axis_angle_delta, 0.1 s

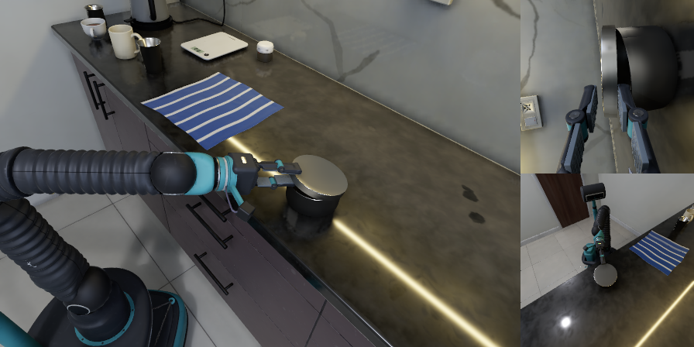R 146 -514 82, 32 -92 -22, -7 21 -98, 22. Camera -330 -454 539, 72 0 -70, 6 -100 6

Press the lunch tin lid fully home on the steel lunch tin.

position: -0.3 1.0 0.0; rotation: 0.92 0.39 0.00 1.6
